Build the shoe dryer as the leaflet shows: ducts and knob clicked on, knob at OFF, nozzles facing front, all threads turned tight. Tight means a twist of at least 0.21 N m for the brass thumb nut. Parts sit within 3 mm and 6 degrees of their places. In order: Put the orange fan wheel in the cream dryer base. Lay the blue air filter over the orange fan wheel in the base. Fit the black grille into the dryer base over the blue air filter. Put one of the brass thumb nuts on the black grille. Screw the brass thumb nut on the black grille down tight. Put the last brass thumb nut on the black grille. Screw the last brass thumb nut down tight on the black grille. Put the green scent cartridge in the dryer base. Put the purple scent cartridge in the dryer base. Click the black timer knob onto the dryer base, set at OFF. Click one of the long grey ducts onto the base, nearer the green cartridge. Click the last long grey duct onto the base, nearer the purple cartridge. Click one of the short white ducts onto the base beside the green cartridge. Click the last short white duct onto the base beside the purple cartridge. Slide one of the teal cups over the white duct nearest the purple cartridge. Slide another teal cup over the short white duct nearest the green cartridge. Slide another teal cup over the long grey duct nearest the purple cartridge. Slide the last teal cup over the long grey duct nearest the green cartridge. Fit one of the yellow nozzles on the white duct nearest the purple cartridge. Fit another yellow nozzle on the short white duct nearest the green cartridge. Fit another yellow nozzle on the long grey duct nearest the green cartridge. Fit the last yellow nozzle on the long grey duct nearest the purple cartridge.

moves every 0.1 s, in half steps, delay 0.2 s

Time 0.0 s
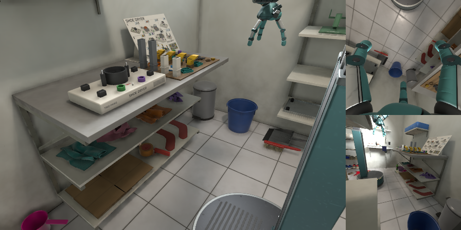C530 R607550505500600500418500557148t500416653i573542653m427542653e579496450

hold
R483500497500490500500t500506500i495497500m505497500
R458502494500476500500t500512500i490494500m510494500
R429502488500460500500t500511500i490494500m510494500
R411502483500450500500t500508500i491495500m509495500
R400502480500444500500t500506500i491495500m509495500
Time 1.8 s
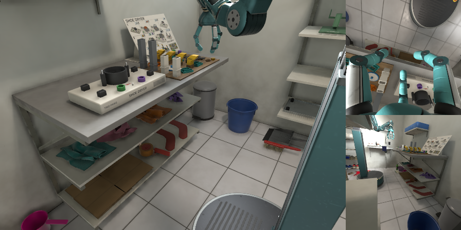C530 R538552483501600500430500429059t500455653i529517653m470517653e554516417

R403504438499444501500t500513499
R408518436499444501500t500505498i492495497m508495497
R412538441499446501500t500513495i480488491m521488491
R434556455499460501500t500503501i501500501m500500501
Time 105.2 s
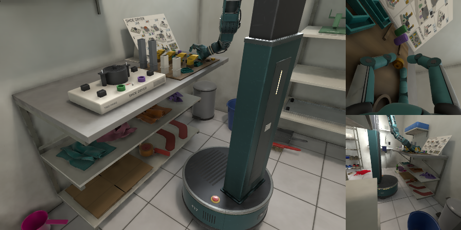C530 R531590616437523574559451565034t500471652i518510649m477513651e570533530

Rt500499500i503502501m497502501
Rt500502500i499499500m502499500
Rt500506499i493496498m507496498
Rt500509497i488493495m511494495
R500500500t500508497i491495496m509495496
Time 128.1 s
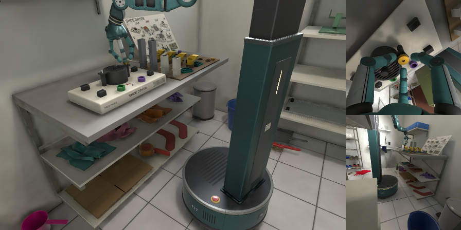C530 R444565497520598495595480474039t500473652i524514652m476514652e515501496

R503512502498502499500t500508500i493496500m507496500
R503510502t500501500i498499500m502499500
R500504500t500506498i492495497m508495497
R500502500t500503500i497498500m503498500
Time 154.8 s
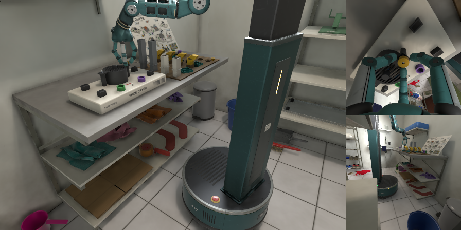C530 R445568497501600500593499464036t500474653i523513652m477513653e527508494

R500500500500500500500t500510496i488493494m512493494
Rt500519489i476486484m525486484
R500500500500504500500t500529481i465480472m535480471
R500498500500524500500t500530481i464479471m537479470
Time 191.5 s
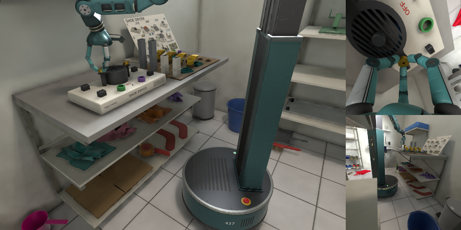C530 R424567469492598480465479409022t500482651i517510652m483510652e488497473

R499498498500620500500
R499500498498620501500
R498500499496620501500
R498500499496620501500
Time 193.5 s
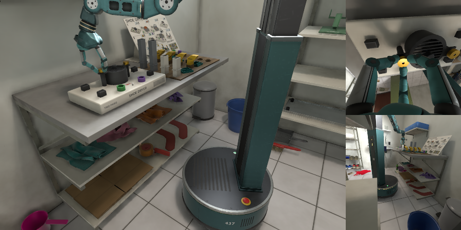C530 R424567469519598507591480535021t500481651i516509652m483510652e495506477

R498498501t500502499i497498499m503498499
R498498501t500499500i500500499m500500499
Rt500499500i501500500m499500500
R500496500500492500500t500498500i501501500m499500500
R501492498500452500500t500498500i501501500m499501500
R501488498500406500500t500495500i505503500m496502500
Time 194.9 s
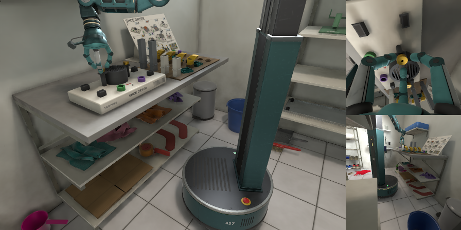C530 R424565468492598520465479591038t500473653i523513652m477514653e489499478

R501498502500380500500
R501498502500382500500
R501500502502382499500
R501500502502380499500
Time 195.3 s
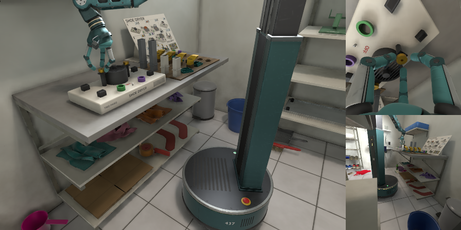C530 R424565469479598506407478530039t500472653i524514652m476514653e484492477

R501500502501380498500
R500500500502380499500
R498498501500380500500
R498500501500382500500
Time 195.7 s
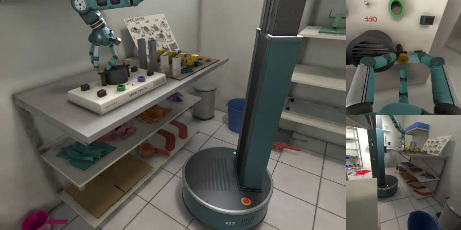C530 R424565469482598489418479447039t500472653i524514652m476514653e484491474

R496500501500380500500
R498502501502380501500
R498500499501380502500
R499500498500382500500
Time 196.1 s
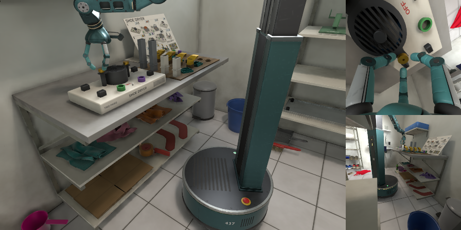C530 R424565469498598479489478403039t500472653i524514652m476514653e487496473

R499500498500382500500
R499502498501380502500
R498500499501380502500
R498500499501390502500
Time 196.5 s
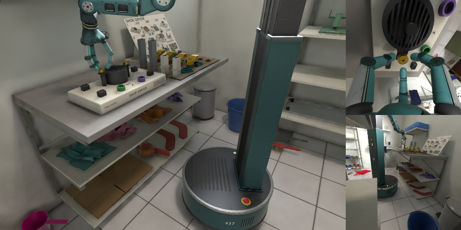C530 R424565468515598485568478430039t500472653i524514652m476514653e492503474

R498500501501430502500
R501500502500474500500
hold
hold
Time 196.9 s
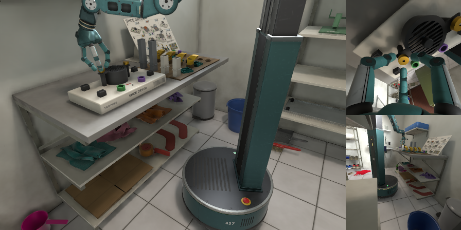C530 R423565469520598497597480485039t500472653i524514652m476514653e494506475

R502508499t500503500i498499500m503498500
R502514501t500509500i493496500m505497500
R502510501498500501500t500505500i491495500
R500504500t500505500i496498500m505497500
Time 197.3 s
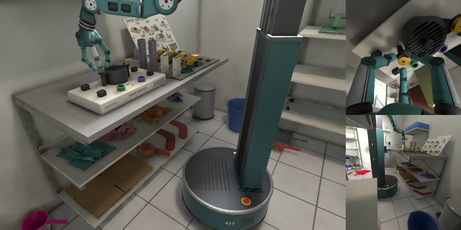C530 R424566469521598497597479485036t500474653i523513652m478513653e494506475

Ri499499500m502499500
R500500500500508500500t500505498i496498497m506497497
R502502501500550500500t500509496i489494494m511493494
R502502501499594498500t500513493i484491491m517490490
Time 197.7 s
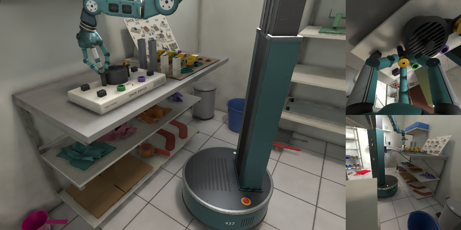C530 R424567469520598496597479484025t500480653i518510653m481511653e495506476

R502500501499616498500t500513494i484491492
R502498501502620499500t500513494i483490491m518490490
R502498499502620499500
R502498499502620499500
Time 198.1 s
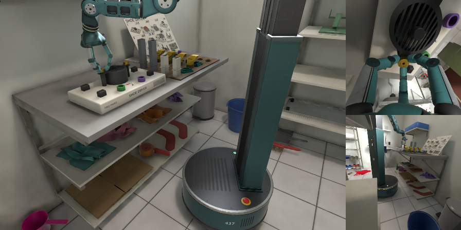C530 R424567469516598485573478435021t500482651i516509651m483510652e493505475

R502498499499620498500
R499498498499620498500
R499498498499620498500
R499498498500620500500
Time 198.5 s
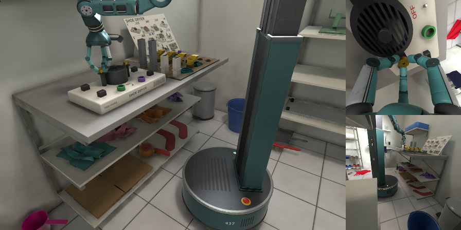C530 R425567469496598479485478403021t500482651i516509651m483510652e489499473

R499498498500620500500
R498498499499620498500
R498498499498620499500
R498498499498620501500
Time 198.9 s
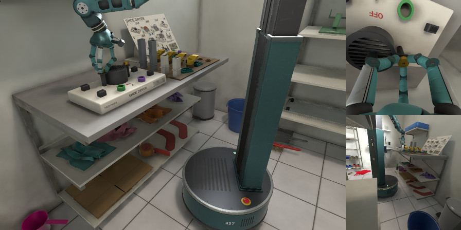C530 R425567468481598490416479450021t500482651i516509651m483510652e485492473

R496498499498620501500
R496498499498622501500
R496498501498622501500
R496498501496620501500
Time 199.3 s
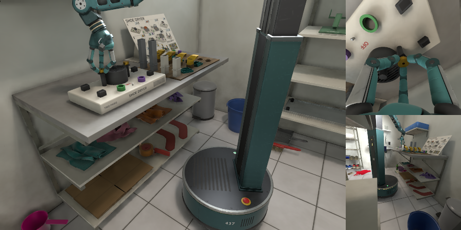C530 R425567468480598508408479533021t500482652i516509651m483510652e483490475

R496498501496620501500
R497500503499620502500
R497500503501620502500
R497500503498622501500
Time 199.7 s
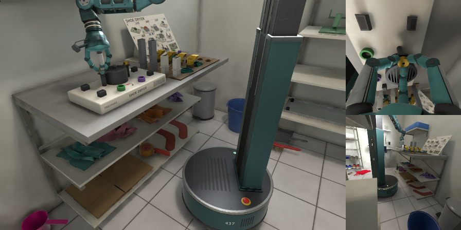C530 R424567468494598520468479592021t500482652i516509651m483510652e487497478

R497500505498622501500
R499498504501620502500
R499500504501620502500
R499500504501612502500
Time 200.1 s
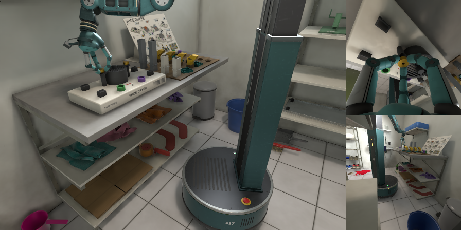C530 R424567468512598517552479583021t500481652i516509651m483510652e491503478

R501498502501570502500
R500498500501526502500
hold
hold
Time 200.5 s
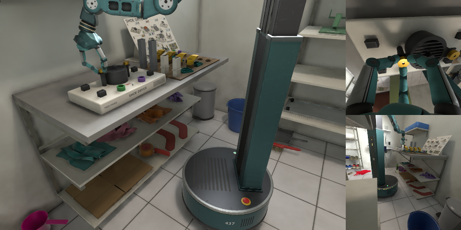C530 R424567469519598507591479535021t500482652i516509651m483510652e494506477

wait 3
R502498499
hold
hold
R502496499t500510496i487494494m514492493
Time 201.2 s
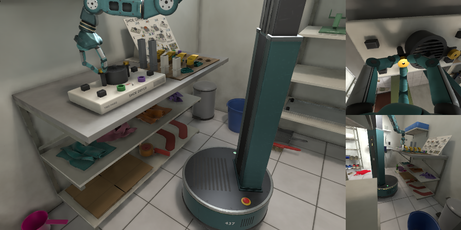C530 R424567469519598507591480535021t500482652i516509651m483510652e495506477

Rt500503499i496498498m505497498
Rt500499500i501500500m499500500
R501494498500492500500
R501490498502450499500t500499500i501501500m499501500
R503486497502406499500t500498499i501501499m498501499
R503490497500386500500t500495499i505503500m495503500
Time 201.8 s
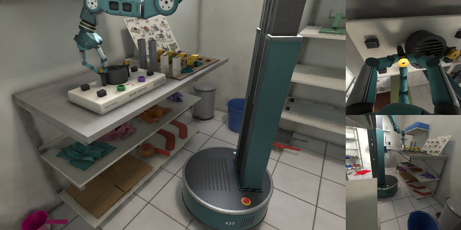C530 R424567468519598507591480537025t500479652i518510652m482511652e495506477

R502496499498382501500t500494499
R500500500498380501500t500496501i504503501
R502500499500380500500t500498501m498501500
R502500501500380500500
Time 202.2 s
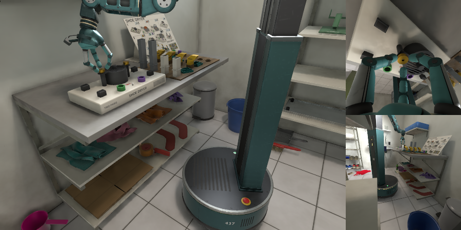C530 R424565468508598519539479590034t500474651i521512652m478513652e493504478

R502500501499380498500
R502500501499380498500
R501498502500380500500
R501498502500382500500
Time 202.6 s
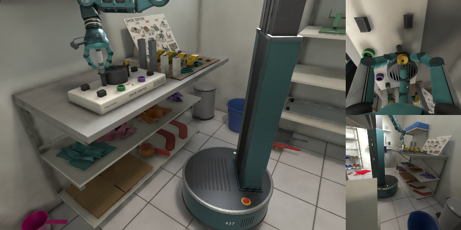C530 R424565468490598518455479587038t500472652i523513652m476514652e488498478

R501498502500382500500
R502500501500380500500
R501500502502380499500
R500500500502382499500
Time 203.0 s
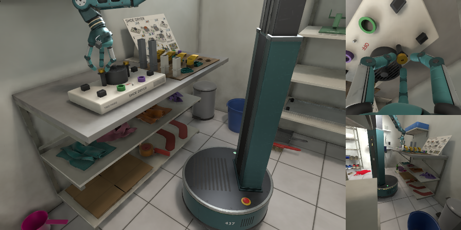C530 R424565469479598504404479521038t500472652i523513652m476514652e484491476

R498498501500380500500
R498500501500380500500
R498500501501380502500
R498500501501380502500
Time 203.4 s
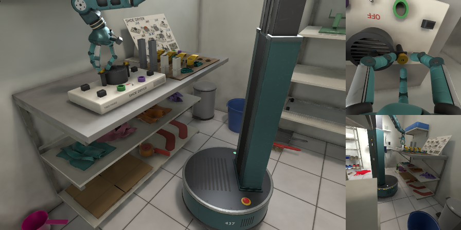C530 R424565469484598486424479439038t500472652i523513652m476514652e484492474

R498500501502380501500
R498500499502380501500
R499502498500382500500
R498502499500382500500
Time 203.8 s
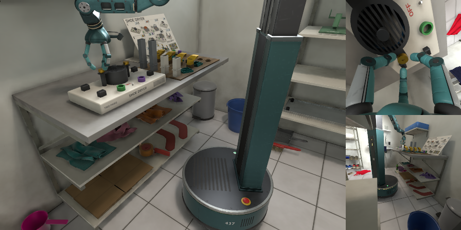C530 R424565469500598479500479402038t500472652i523513652m476514652e489499473

R498500499501380502500
R499500498501380502500
R499500498501390502500
R498500501501430502500
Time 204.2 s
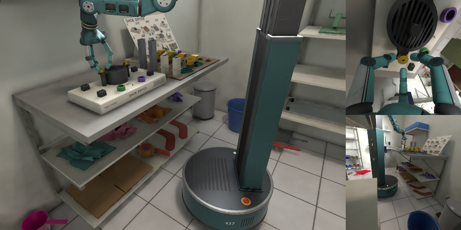C530 R424565468517598487575479438038t500472652i523513652m476514652e493504474

hold
R501500502498496501500
hold
hold
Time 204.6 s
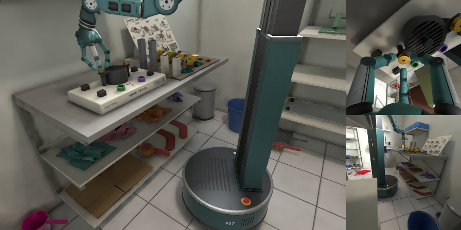C530 R424565468520598497597480485038t500472652i523513652m476514652e495506475

R502500499
hold
R500504500t500505500i496498500m504498500
R500510500501500498500t500510500m509495500
R502512499t500505500i496497500
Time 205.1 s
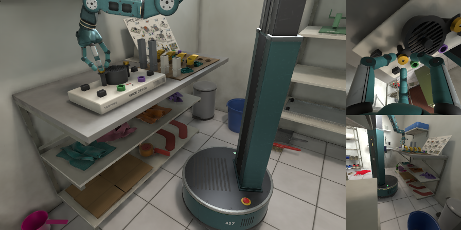C530 R424565469520598496597480485038t500472652i523513652m476514652e495506476

Rt500505500i496497500m504498500
R502504501t500499500i496497500m500500499
R501502502t500503498i497498498m504498498
R501502502500526500500t500508496i491495495m511494495
